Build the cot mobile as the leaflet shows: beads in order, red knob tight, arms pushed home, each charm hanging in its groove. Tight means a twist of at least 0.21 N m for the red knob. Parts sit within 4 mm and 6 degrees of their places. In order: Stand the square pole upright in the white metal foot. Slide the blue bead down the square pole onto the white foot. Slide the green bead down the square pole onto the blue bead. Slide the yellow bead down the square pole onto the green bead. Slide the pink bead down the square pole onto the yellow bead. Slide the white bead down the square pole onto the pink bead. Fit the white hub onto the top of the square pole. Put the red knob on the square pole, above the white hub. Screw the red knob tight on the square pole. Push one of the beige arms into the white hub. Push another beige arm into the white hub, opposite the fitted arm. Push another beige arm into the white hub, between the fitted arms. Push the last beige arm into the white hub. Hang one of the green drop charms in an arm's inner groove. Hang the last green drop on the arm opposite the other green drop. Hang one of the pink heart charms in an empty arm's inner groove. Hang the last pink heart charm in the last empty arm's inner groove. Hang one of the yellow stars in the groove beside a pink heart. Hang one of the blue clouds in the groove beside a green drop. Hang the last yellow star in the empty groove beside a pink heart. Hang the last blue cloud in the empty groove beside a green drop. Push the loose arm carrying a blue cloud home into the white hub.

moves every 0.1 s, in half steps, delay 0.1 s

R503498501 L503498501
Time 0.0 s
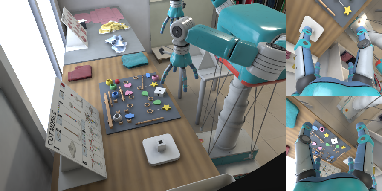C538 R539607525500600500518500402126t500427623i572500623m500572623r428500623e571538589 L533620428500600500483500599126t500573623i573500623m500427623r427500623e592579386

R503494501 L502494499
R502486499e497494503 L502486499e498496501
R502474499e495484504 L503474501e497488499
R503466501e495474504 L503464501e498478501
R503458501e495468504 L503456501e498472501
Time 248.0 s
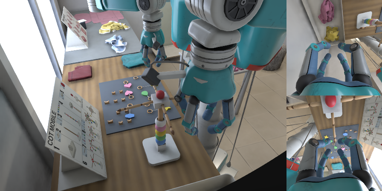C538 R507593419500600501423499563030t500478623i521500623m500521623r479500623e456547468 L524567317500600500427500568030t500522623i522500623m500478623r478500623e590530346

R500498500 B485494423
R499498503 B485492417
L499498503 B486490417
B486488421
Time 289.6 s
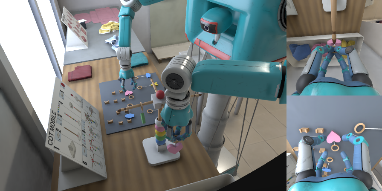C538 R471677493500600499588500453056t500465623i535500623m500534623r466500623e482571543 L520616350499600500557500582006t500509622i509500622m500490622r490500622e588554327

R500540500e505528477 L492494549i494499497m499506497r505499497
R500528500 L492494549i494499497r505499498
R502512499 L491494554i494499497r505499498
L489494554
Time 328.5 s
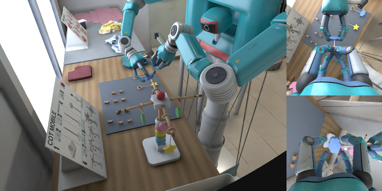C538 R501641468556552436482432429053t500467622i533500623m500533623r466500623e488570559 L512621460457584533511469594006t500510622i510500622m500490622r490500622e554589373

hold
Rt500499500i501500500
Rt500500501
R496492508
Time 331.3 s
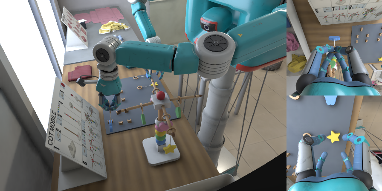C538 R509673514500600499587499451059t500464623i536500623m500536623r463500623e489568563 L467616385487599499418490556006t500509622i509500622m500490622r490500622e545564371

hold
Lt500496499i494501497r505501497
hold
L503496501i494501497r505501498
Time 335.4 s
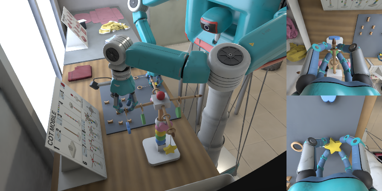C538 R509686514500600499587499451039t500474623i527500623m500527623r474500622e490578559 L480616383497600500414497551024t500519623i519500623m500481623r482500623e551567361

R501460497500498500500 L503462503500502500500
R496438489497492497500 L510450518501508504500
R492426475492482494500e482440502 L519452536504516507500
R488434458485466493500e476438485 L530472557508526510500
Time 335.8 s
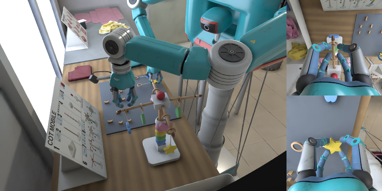C538 R509679512501600498589498454039t500474623i527500623m500527623r474500622e489573560 L481609385496600500416496554024t500519623i519500623m500481623r482500623e551565359

R484450442480454490500e474448469 L539496576508534512500
R481460439475446488500i486501495m501487495r510501497e474450462 L546506590510540516500
R481468445471442489500i486501495m501487495r510501497e478454459 L549508600512546517500
R484472453468442492500i486501495m501487495r510501497e481456464 L550508601511548520500
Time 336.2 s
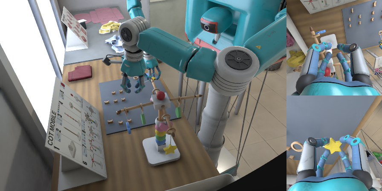C538 R505667501511598485598487485039t500474623i527500623m500527623r474500622e484560555 L489607401487599508432485572024t500519623i519500623m500481623r482500623e554569356

R488474458466446495500i486501495m501487495r510501496e486466465 L548508598511544520500
R492480469472456497500i486501495m502487495r510501496e488472464 L541506581508536516500
R492486477477466501500i486501495m502487495r510501496e489474468 L532504563505528515500
R494488481479470501500i486501495m502487495r510501497e499498498 L527504554505524513500
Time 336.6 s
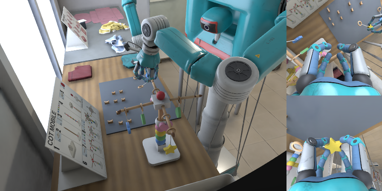C538 R503662491524592470595484527039t500474623i527500623m500527623r474500622e480552547 L498609421478595521462472588024t500519623i519500623m500481623r482500623e556575357

R495488480477470501500i486501495m502487495r510501497e514528540 L528504558505524513500
R494484477469462502500i486501495m502487495r510501497e530556574 L537504576505532520500
R491482474461454505500i486501495m502487495r510501497e535566572 L543506589504538524500
R491482474458452508500i486501495m502487495r510501497 L544508584504536524500
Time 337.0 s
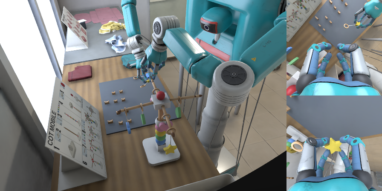C538 R501659486531586460585493552039t500474623i527500623m500527623r474500623e483557554 L505610435472591529485466593024t500519623i519500623m500481623r482500623e556579360

R490480472455454511500i486501495m502487496r510501497 L537506570505530520500
R492482471451456512500i486501495m502487496r510501497 L526504550503522514500
R493484473450456513500i486501495m502487496r510501497 L516500535501514510500
R495482472450458515500i486501495m502487495r510501497 L508498518
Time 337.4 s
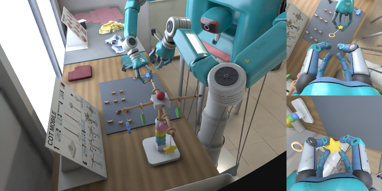C538 R499655479542573446562520575039t500475623i527500623m500527623r474500623e489569563 L512612451466586539512463592024t500519623i519500623m500481623r482500623e555583365

R496476470452462514500i486501495m502486495r510501497 L506498504
R504466467458466512500i486501495m502486495r510501497 L502498499
R508456468467474509500i486501495m502487495r510501497
R512458475481484506500i486501495m502487495r510501497
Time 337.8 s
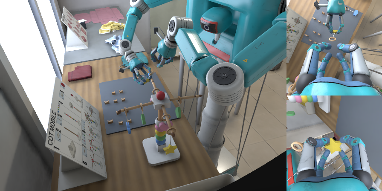C538 R498650473553556436536553577039t500475623i527500623m500527623r474500623e493579563 L513612453465585540515463592024t500519623i519500623m500481623r482500623e555584366

R513468483492494503500i486501495m502486495r510501497
R508482491i486501495m502487495r510501496
Ri486501495m502487495r510501496
Ri486501495m502487495r510501497
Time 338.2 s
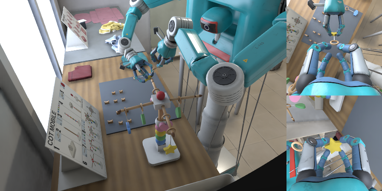C538 R500643468556552435529561574039t500475623i527500623m500527623r474500623e492579562 L513612453465585540515463592024t500519623i519500623m500481623r482500623e555584366

R501498502i486501495m502487495r509501497
Ri486501495m502487495r509501497
Ri486501495m502486495r509501497
Ri486501495m502486495r509501497 L499504504
Ri486501495m502486495r509501497 L494516508
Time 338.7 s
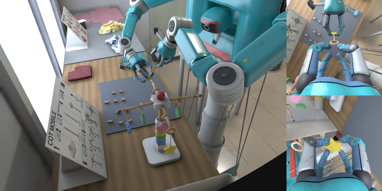C538 R500643468556552435529560574039t500474623i527500623m500527623r474500623e492579562 L513612453465585540515463592024t500519623i519500623m500481623r482500623e555584366

Ri486501495m502486495r509501497 L492524513499500503500
Ri486501495m503486495r509501497 L491526516
Ri485501495m503486495r509501497 L492524513
Ri485501495m503486495r509501497 L492518509
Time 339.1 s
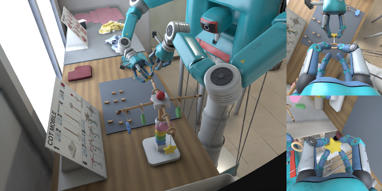C538 R500643468556552435529560574039t500474623i527500623m500527623r474500623e492579562 L511618456464585539515464592024t500519623i519500623m500481623r482500623e555586368

Ri485501494m503487495r509501497 L496510508
Ri486501495m503487495r509501497
Ri486501495m503487495r509501497
Ri486501495m503487495r509501497 L502498499
Ri486501495m503486495r509501497
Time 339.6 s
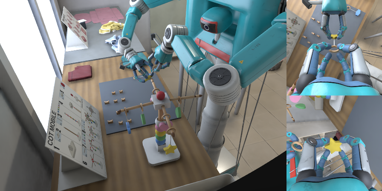C538 R500643468556552435529560574039t500475623i527500623m500527623r474500623e492579562 L510620457464585539515464592024t500519623i519500623m500481623r482500623e555587370

Ri486501495m503486495r509501497
Ri486501495m503487495r509502497 Lt500495500i495500500m500504500r504500500
Ri486501495m503487495r509502497
Ri486502495m503487495r509502497 Lt500495500
Ri486502495m503486495r509502497 Lt500495500i495500500m500504500r504500500
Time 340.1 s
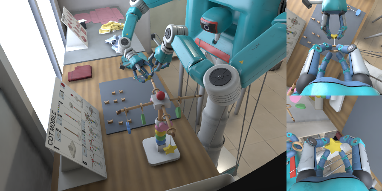C538 R500643468556552435529560574039t500475623i527500623m500527623r474500623e492579562 L510620457464585539515464592017t500515623i515500623m500484623r484500623e555587370

Ri486502495m503486495r509502497 Lt500497500m500504500r504500500
Ri486502495m503487495r509502497 Lt500499499i498500499m500501499r501500499
Ri486502495m503487495r509502497 Lt500495498i493500497m500507497r507500497
Ri486502495m503487495r509502497 Lt500494497i492500496m500508496r508500496
Ri486502495m503487495r509502497 Lt500496499i495500498m500505499r504500499
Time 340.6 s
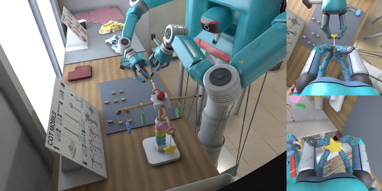C538 R500643468556552435529560574039t500474623i527500623m500527623r474500623e492579562 L510620457464585539515464592010t500511622i511500622m500488622r488500622e555587370

Ri486502495m503487495r509502497 Lm500503499
Ri486502495m503487495r509502497
Ri486502495m503487495r509502497 Lm500504498r504500498
Ri486502495m503487495r509502497
Rt500506498i490501497m502490497r506501498
Rt500502499i497500499m501497499r502500499
Rt500499500i501500500m500501500r499500500
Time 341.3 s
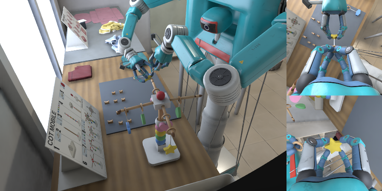C538 R500643468555552435529560574040t500474623i527500623m500527623r474500623e492579562 L510620457464585539515464592007t500510623i510500622m500489622r490500622e555587370

Rt500498500i502500500m500502500r498500500
Rt500497500i503500500m500503500r497500500
Rt500495500i504500500m500504500r495500500 Lt500497498
Rt500492500i508500500m500508500r492500500
Rt500493500i506500500m500506500r493500500 Li496500498
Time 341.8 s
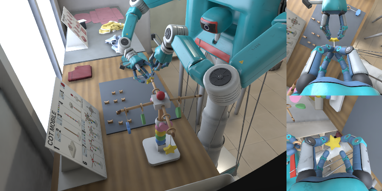C538 R500643468556552435529560574048t500470623i531500623m500531623r470500623e492579562 L510620457464585539515464592007t500510622i510500622m500490622r490500622e555587370

Rr495500500 Lt500496498i495500498m500505498r504500498
Rr497500500 Li495500497m500505497r505500498
Rt500499500
Li494500497m500505497
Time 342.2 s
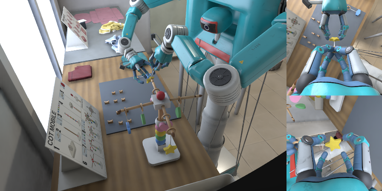C538 R500643468556552435529560574059t500464623i536500623m500536623r464500623e492579562 L510620457464585539515464592006t500509622i509500622m500490622r490500622e555587370

R499496503 Li495500498
R492488513 Lm500505498
R484480527501500502500 L502496499498500501500
R477476544505500502500 L497494491492506496500
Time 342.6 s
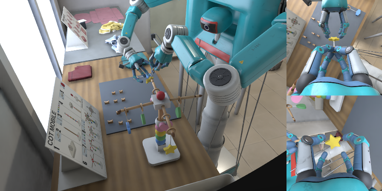C538 R498642470555553435529560574060t500463623i537500623m500536623r463500623e493578563 L510620457464585539515464592006t500509622i509500622m500490621r490500622e555587370

R475482557510502505500 L494492481487514492500
R487502568520506508500 L487490468477522489500
R503524577529510511500 L483488457470530485500e472448505
R509536588537512515500 L481486450464536481500e468440513
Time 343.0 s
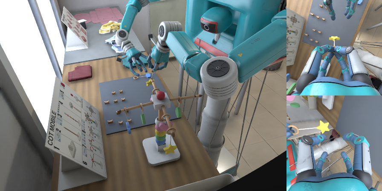C538 R494641484550562440529553580060t500463623i537500623m500536623r463500623e494570570 L508619451475592531525475594006t500509622i509500622m500490622r490500622e552581369

R511542594540514518500 L480484448463538479500e469438519
R510544598541516520500 L481484450464534481500e472446524
R510544598541516522500 L484486459469530483500
R513544599539516522500 L490490472479522488500
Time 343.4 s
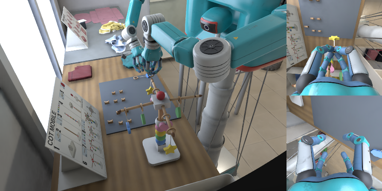C538 R496652505534584458533531589060t500463623i537500623m500536623r463500623e498560578 L504617440494599509547495588006t500509622i509500622m500490622r490500622e545568373

R512544597539518522500 L494492481487514492500
R512548595538518523500 L499496490492506496500
R510550592536518524500
R508546580531516523500
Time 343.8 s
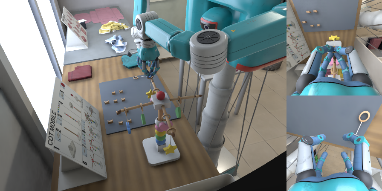C538 R498663526515597481541512590060t500463623i537500623m500536623r463500623e502555582 L503616436500600500555500583006t500509622i509500622m500490622r490500622e543564376

R506540566526514521500
R505530545520512514500
R503520528514508510500
R501510515
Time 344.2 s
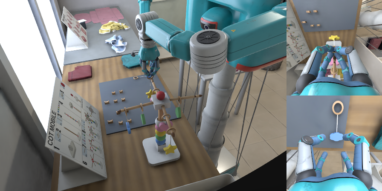C538 R499672539501600497550502587060t500463623i537500623m500536623r463500623e505560585 L503616436500600500555500583006t500509622i509500622m500490622r490500622e543564376

hold
hold
R502500499i499500500m500499500r501500500
R502516499t500502500i497500500m500497500r503500500e493512492 L503496490503500501500
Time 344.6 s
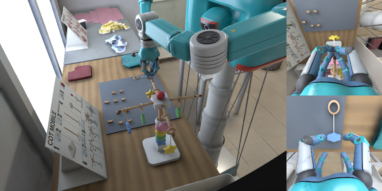C538 R499673541500600499550501586060t500463623i537500623m500536623r463500623e505561585 L503616436500600500555500583006t500509622i509500622m500490622r490500622e543564376

R502532499t500505499i492500498m500492498r508500498e491526486 L508496480505502502500
R501542497t500501500i498500500m500499500r501500500e495538487 L511496471505502502500
R504548499t500504500i493500499m500494499r506500499e495540485 L511496464
R502542499t500499501i501500501m500501501r499500501 L511496464503502501500
